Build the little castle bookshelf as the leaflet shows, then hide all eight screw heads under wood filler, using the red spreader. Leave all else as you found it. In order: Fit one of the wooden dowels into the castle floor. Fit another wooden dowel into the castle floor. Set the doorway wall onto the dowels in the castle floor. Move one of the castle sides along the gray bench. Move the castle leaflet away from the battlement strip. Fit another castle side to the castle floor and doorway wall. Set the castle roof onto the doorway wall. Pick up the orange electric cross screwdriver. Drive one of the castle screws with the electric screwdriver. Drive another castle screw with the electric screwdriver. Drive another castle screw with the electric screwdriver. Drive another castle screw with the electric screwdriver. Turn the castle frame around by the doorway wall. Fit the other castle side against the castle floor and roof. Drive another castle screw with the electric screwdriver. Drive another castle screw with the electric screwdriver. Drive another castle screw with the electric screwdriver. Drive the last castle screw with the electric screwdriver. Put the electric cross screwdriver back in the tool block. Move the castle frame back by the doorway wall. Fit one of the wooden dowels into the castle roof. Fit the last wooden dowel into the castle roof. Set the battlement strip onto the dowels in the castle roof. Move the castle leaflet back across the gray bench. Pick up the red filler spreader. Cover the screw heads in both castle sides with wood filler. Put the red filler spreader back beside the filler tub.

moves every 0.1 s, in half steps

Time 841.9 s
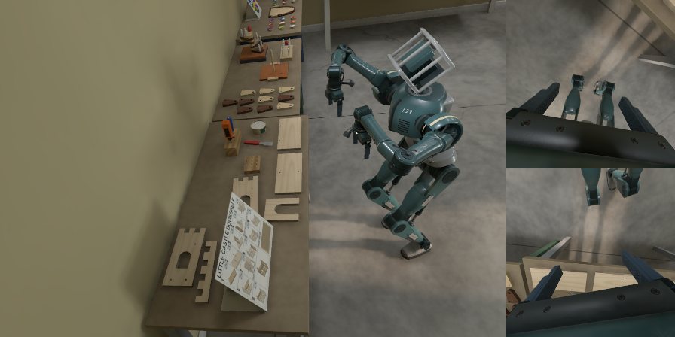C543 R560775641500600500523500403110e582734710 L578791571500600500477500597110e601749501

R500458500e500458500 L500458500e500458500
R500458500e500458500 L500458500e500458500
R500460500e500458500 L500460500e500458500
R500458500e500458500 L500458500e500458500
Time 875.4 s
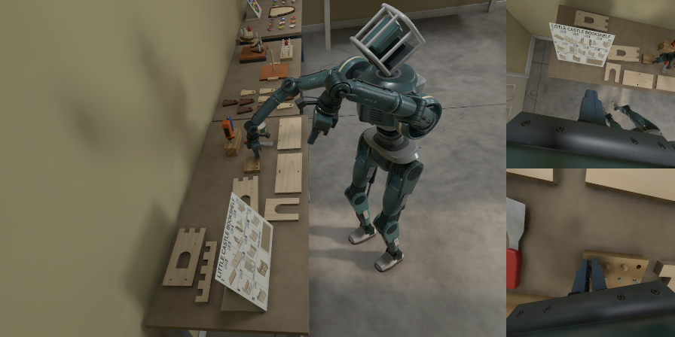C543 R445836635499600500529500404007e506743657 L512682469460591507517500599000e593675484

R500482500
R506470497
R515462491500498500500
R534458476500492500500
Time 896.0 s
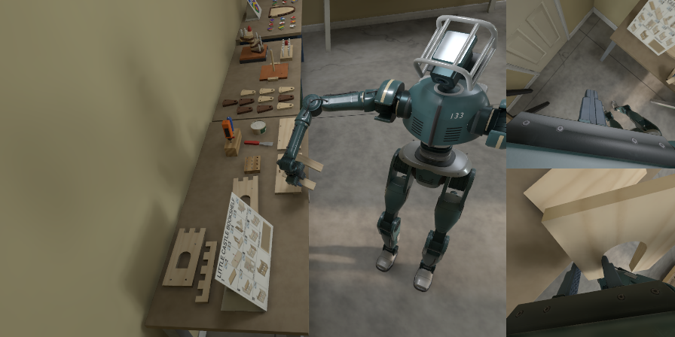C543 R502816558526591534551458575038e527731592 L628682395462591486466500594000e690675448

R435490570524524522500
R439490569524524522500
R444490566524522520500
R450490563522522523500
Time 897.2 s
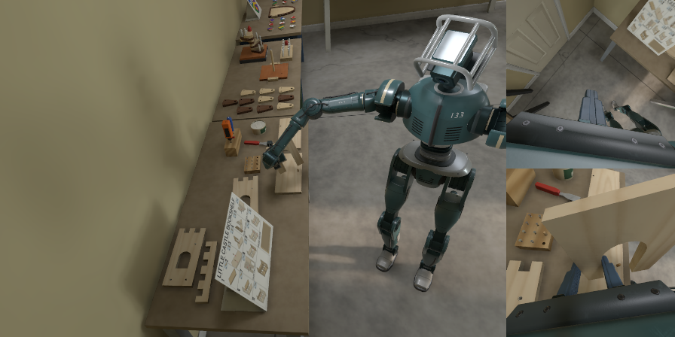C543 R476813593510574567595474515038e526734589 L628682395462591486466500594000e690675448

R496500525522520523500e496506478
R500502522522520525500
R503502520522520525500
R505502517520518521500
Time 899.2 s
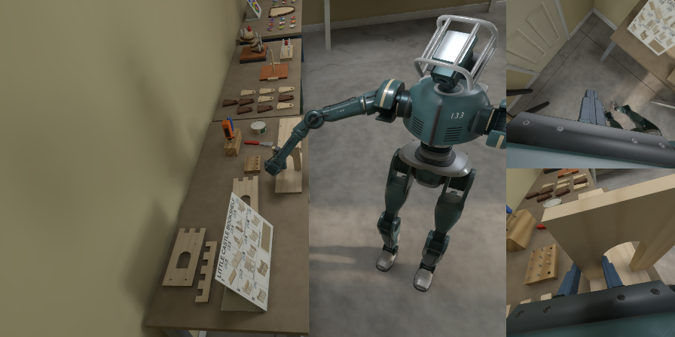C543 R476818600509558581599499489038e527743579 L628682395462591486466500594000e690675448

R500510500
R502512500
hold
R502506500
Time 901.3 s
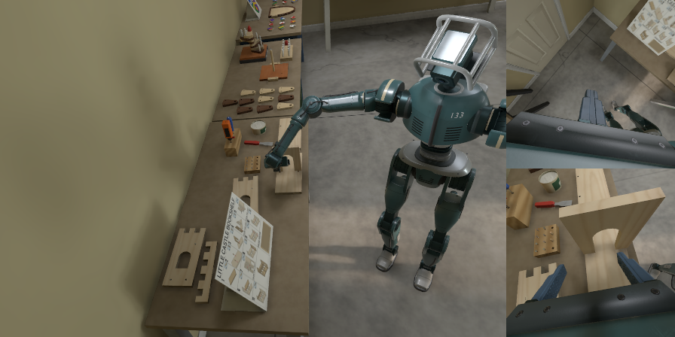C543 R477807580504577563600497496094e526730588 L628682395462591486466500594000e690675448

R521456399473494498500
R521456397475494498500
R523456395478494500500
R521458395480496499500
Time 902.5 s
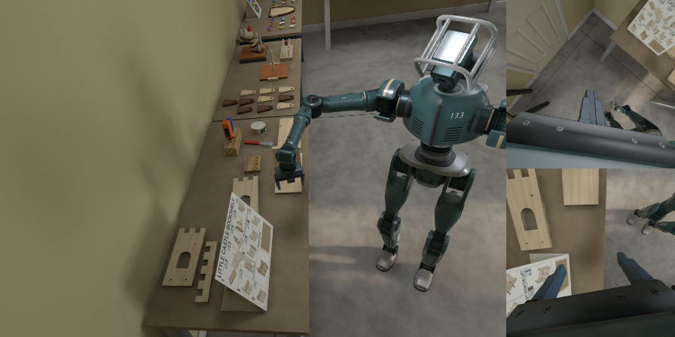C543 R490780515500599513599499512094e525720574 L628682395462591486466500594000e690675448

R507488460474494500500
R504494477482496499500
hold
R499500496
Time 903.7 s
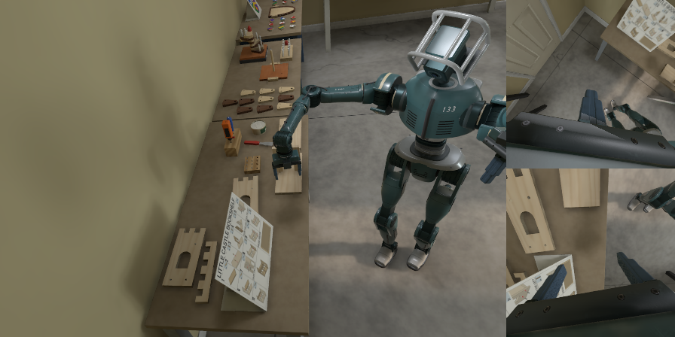C543 R488779535500600499600501508094e526721595 L615683411461591489473500596000e683675457

B460469459
B460469458
B461469459
B464472462
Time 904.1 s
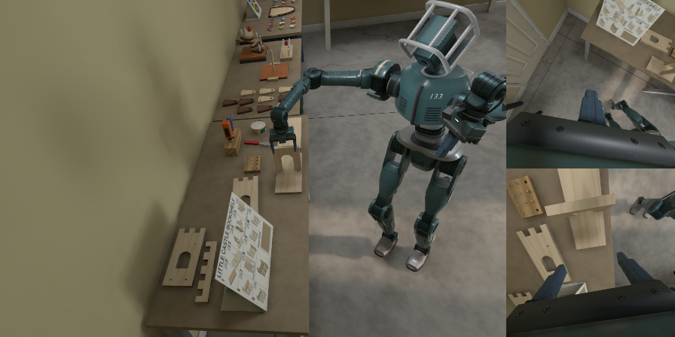C543 R487778578499600498600501495094e532721633 L598682439460591494485500599000e671675476

B470477468
B478483476
R499500496 B488490486
B496496495
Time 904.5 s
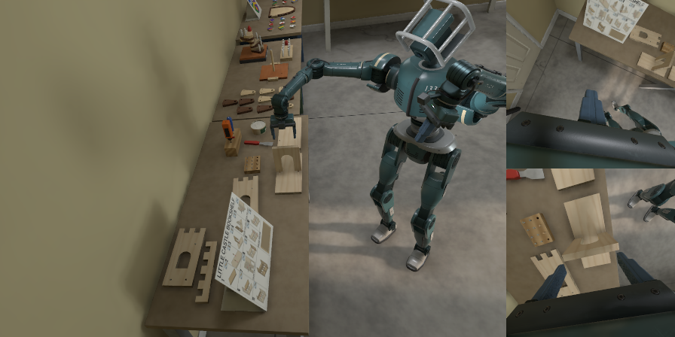C543 R489778599499600498599501489094e539721655 L591682454459591496491501600000e665675488

hold
hold
hold
hold
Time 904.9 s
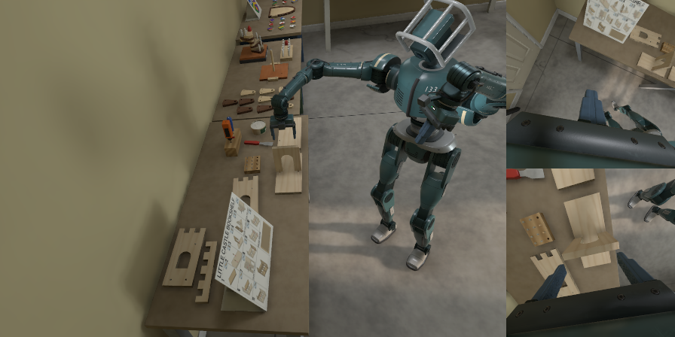C543 R489778598499600499599501489094e538721655 L591682452459591496491500600000e665675488

hold
hold
hold
hold
R500520500
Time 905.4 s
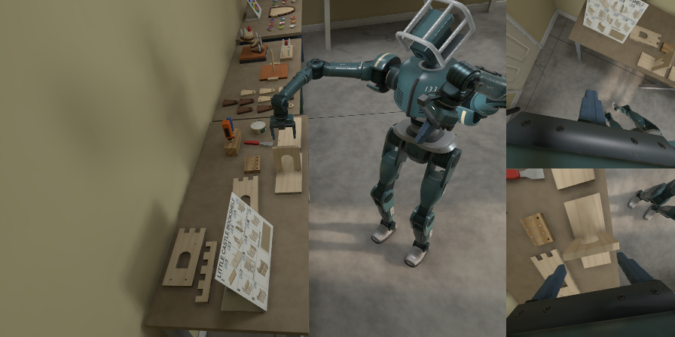C543 R489779598499600499599501489094e538721655 L591682453459591496491500600000e665675488

R498540500
R498548500
R498544498
R500528498
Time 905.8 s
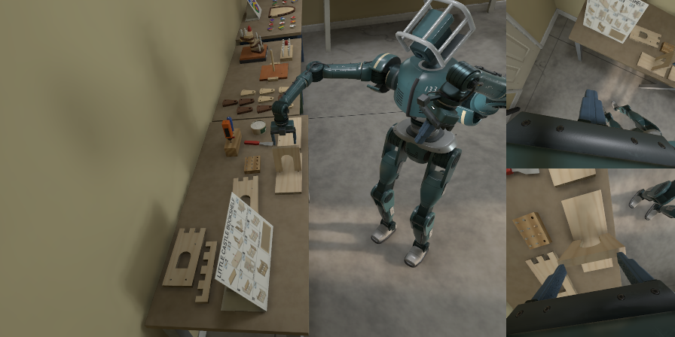C543 R488788598499600499599500489094e538724654 L591682453459591496491500600000e665675488

hold
hold
hold
R500512500
R500526500
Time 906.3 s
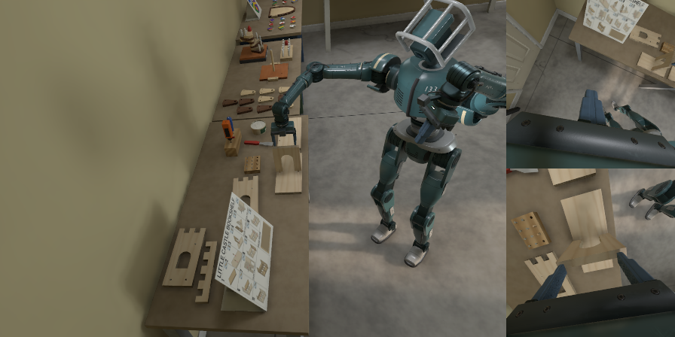C543 R488789598499600499599501489094e538725654 L591682453459591496491500600000e665675488

R500534500
R500536500
R500536500
R498546502
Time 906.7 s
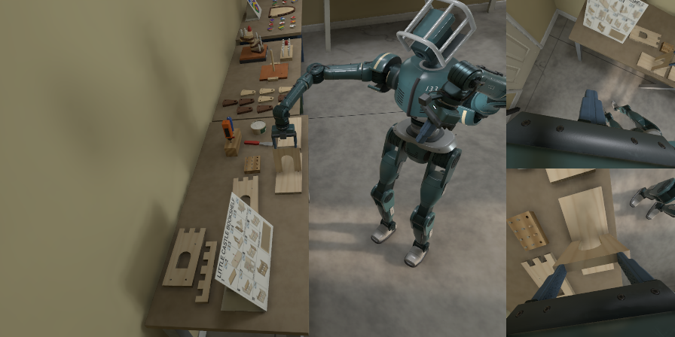C543 R488793598499600498599501489094e538727653 L592682453459591496491500600000e665675488

R498550502
R498550502
hold
hold
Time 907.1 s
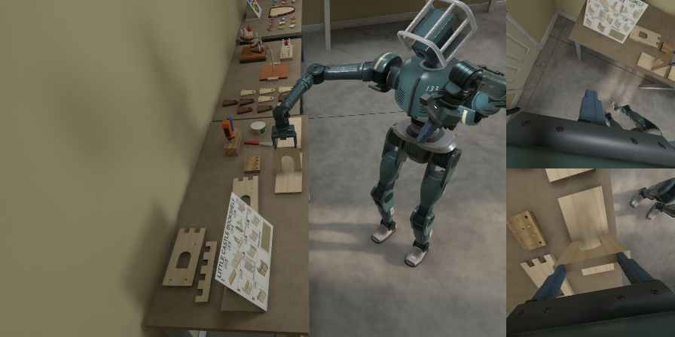C543 R488794598499600498599501489094e538727653 L592682453459591496491500600000e665675488

hold
R500546500499500496500
R500546500498500490500
R500544500500500486500
R504544501499500484500
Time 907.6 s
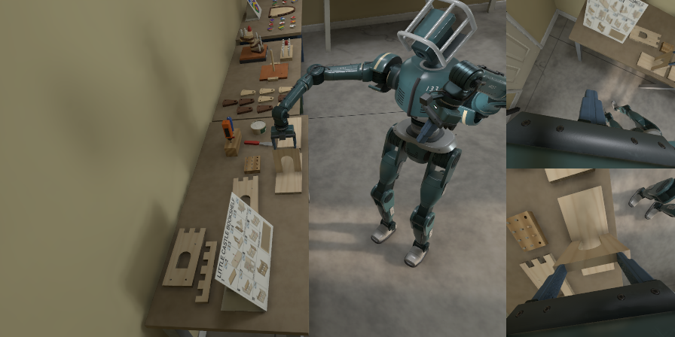C543 R488794598501600498599499488093e537728651 L592682453459591496491500600000e665675488

R504544501498498488500
R504544501499496494500
R504544501500496502500e501502506
R502544502502498510500
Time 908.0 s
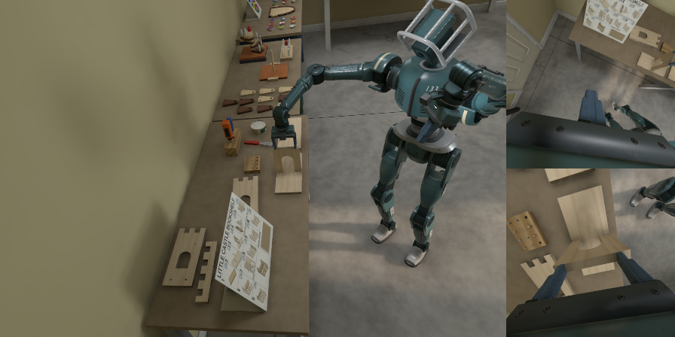C543 R488795598499600498599501488094e538727652 L592682453459591496491500600000e665675488

R500542502502498514500
R498544502502498514500
R498544502501500508500
R497546505502502500500
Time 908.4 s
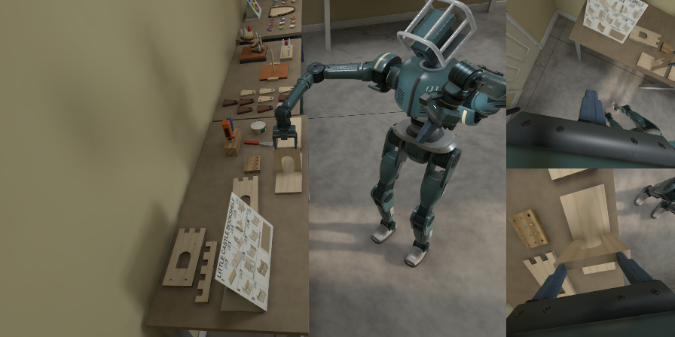C543 R489794597496600498599504490093e538726654 L592682453459591496491500600000e665675488

R497546505501502494500
R499544504500500490500
R501542504500500486500
R503542504499500484500
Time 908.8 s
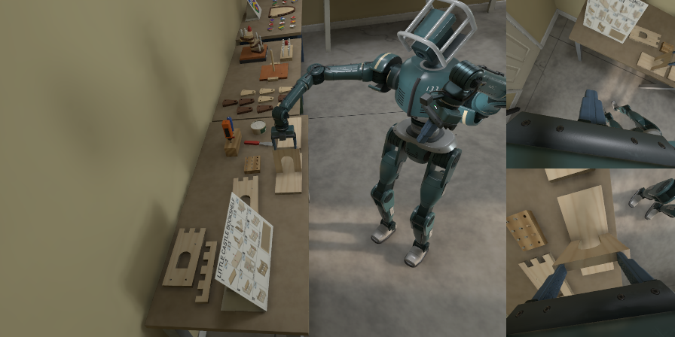C543 R488795598501600498599499489093e537727651 L592682453459591496491500600000e665675488

R503544504500500488500
R505544503499498496500
R505544505501498504500
R503542504502498510500
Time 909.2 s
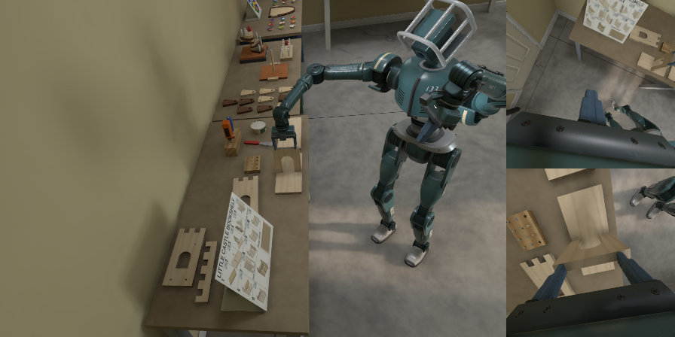C543 R488795597499600498599501489094e538727652 L592682453459591496491500600000e665675488

R501542504502500514500
R499544506502500514500
R499546506503500508500
R499546506502500500500
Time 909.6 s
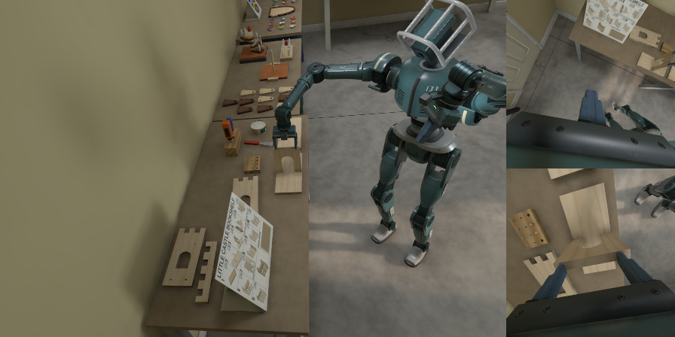C543 R488795597495600498599504489093e538727654 L592682453459591496491500600000e665675488

R497546505503500491500
R497544505502500487500
R501542506500500486500
R503544506499500484500
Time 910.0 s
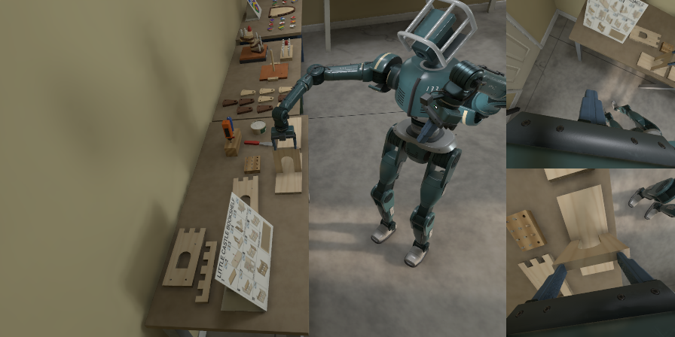C543 R488795597501600498599499489093e537727651 L592682453459591496491500600000e665675488

R503544506500500490500
R505544505501498496500
R505544507500498502500
R503544508502498510500
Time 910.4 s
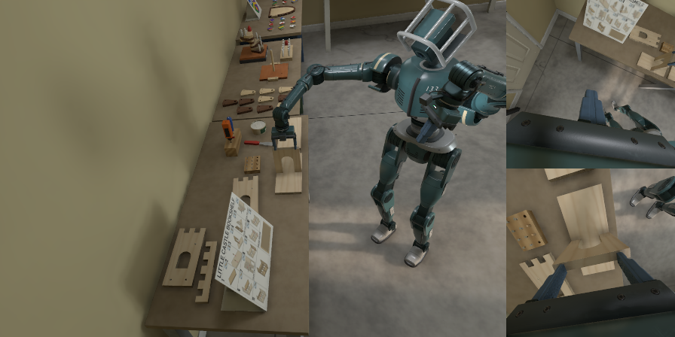C543 R488795597499600498599501489094e537727652 L592682453459591496491500600000e665675488

R501542506502498514500
R499544506504498513500
R499546508503500508500
R499546508502500500500
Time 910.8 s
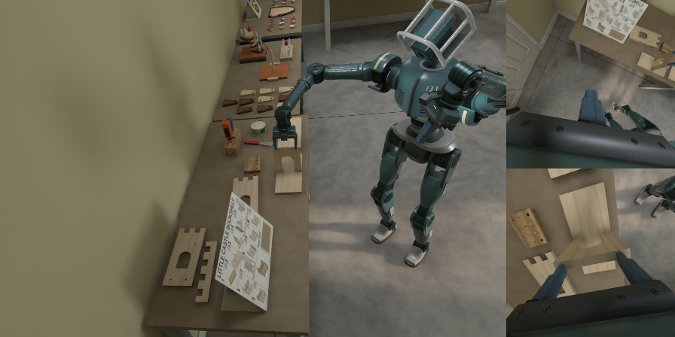C543 R488795597496600498599504489093e538727654 L592682453459591496491500600000e665675488

R497546509503500491500
R497544509502500487500
R501544508502500486500
R503544508499500484500
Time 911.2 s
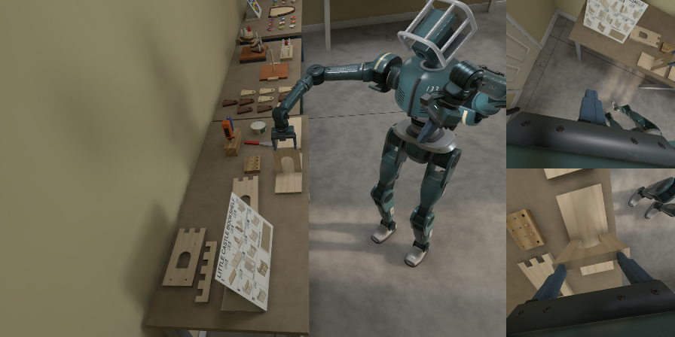C543 R488795597501600498599499489093e537728651 L592682453459591496491500600000e665675488

R503542508500500490500
R503538508501500494500e500504500
R503534508502500498500
R503532508502500500500
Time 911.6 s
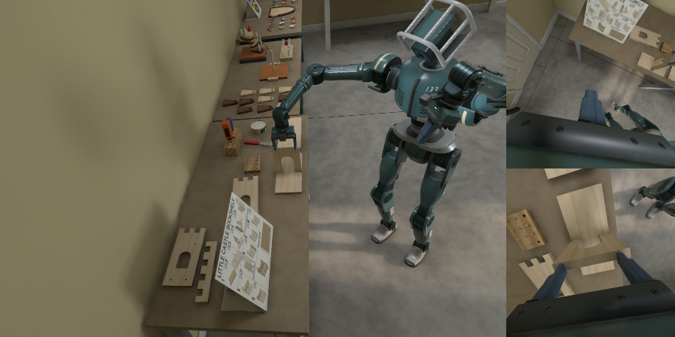C543 R488796597500600498599500489093e537727652 L592682453459591496491500600000e665675488

hold
hold
R503534508503498506500
R503538508502498512500
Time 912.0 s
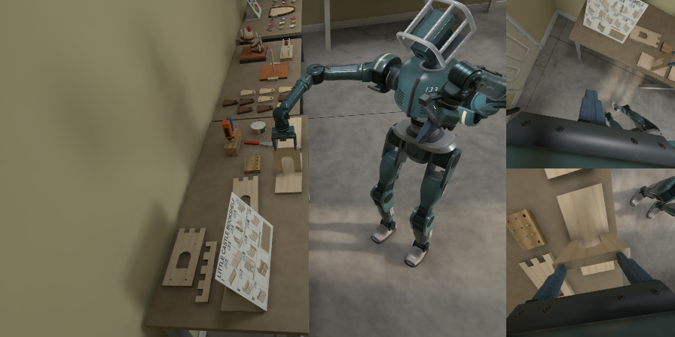C543 R488796597499600498599501489093e538727652 L591682453459591496491500600000e664675488

R501540508504500513500
R499544508504500513500
R497546509503500508500
R497548509502500500500
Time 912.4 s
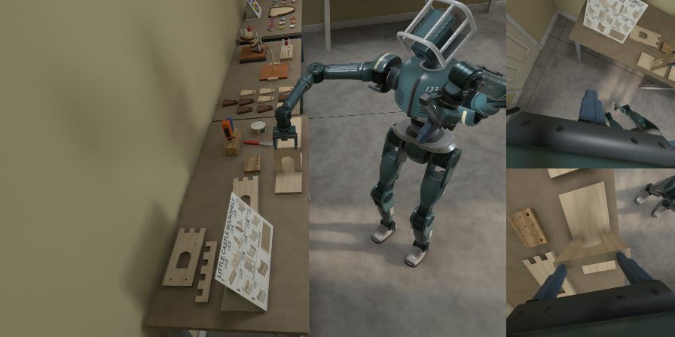C543 R488795597495600497599504489093e538726654 L592682453459591496491500600000e665675488

R497548509503500491500
R499546508502500487500
R502544510502500486500
R502544510501500484500
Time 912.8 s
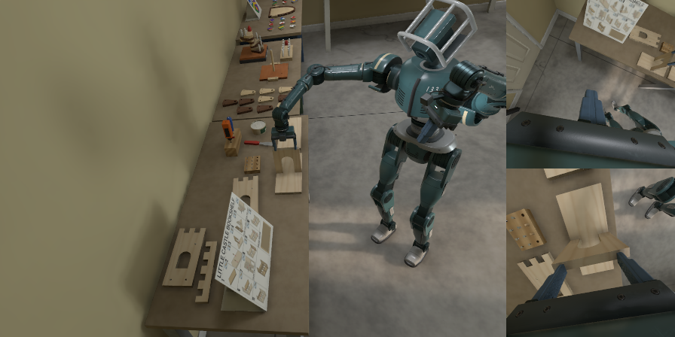C543 R488796597501600497599499489093e537727651 L592682453459591496491500600000e665675488

R504542510500500488500
R506540509501500494500
R506536509502500498500
R503532508502500500500
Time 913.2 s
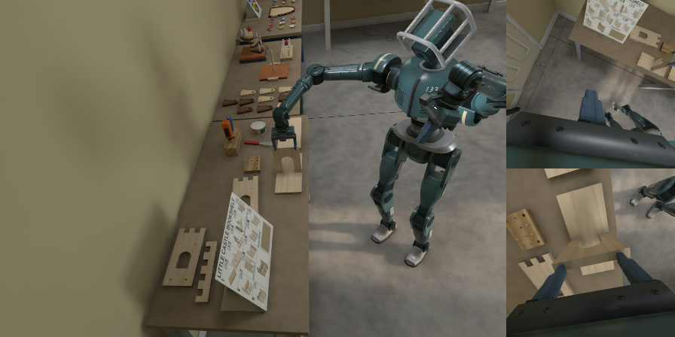C543 R488796597499600498599500489093e537727652 L591682453459591496491500600000e665675488

hold
hold
R501524508
R501516508
R501498508502500502500
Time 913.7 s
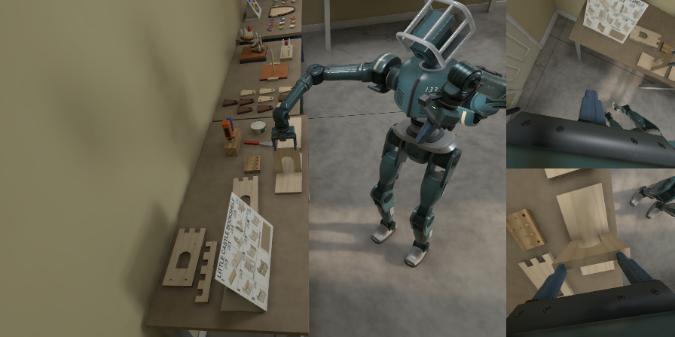C543 R488796597499600498599500489093e538727652 L591682452459591496491500600000e664675488

R501478508
R501456504e501478506
R502444500
R502456500
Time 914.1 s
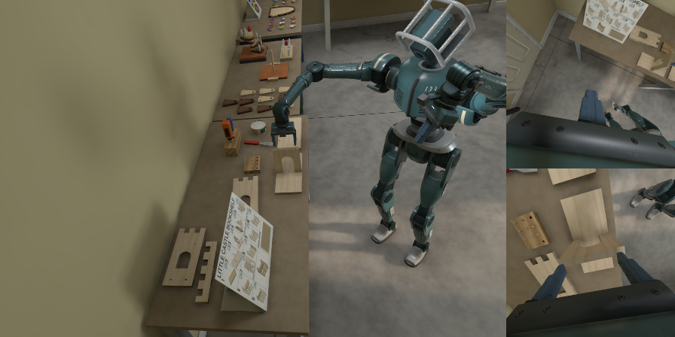C543 R488788598499600498599501489094e538723654 L591682453459591496491500600000e665675488

R500474500
R498488500
hold
hold
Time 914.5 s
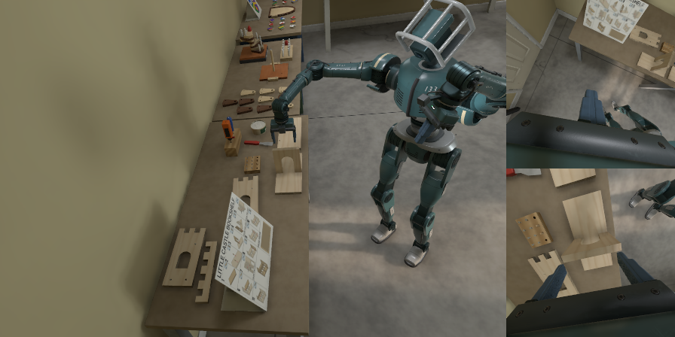C543 R488784598499600498599501489094e538722655 L591682453459591496491500600000e665675488

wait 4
R500502498
hold
hold
hold
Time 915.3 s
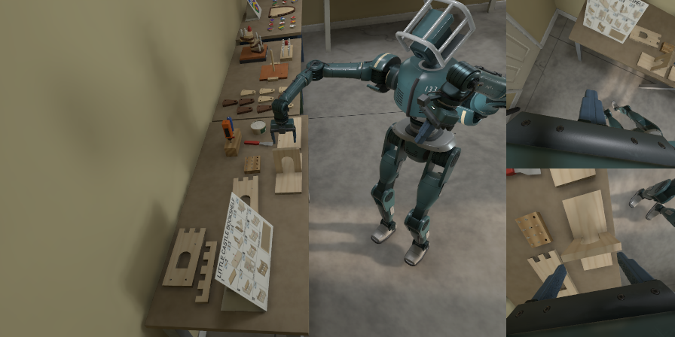C543 R488785598499600499599501489094e538722654 L591682453459591496491500600000e665675488

B502501499
B508502497
B517503495
B527504492
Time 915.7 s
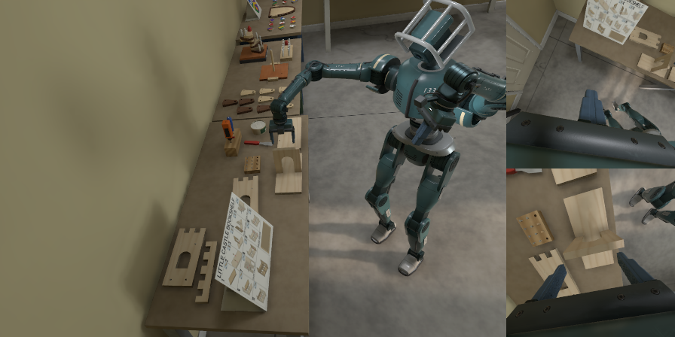C543 R485784596499600498599501488094e537722653 L587682450459591496492500600000e662675485

B535506488
B543507485
B550508484
B556509482
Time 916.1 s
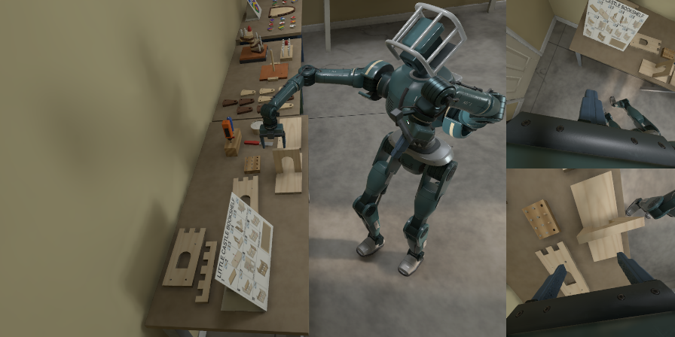C543 R472784589499600498599501484094e527722644 L567682439459591498497500600000e646675472

B561511480
B565511478
B567511478
B569511477
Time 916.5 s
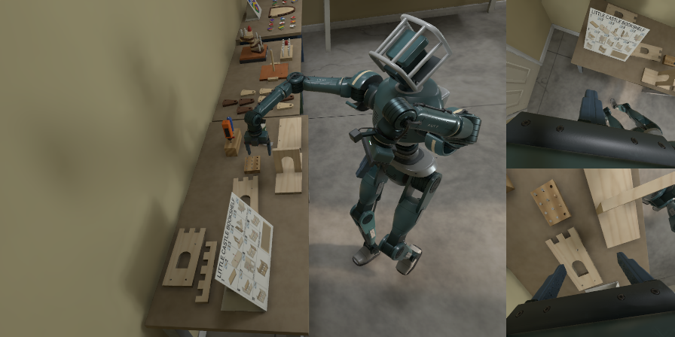C543 R453785580499600499597501477094e512722632 L537682424459591501503500600000e619675452

B569511477
B569511477
B567511478
B563510479
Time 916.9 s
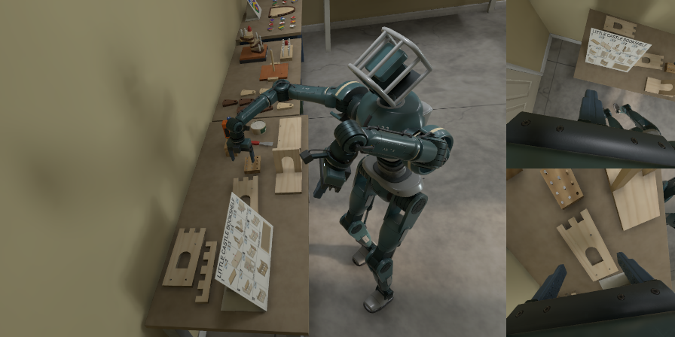C543 R432785572499600499596501471094e494723620 L506683410459591504510500600000e589675433

B559510480
B553509482
B547508484
B539506487
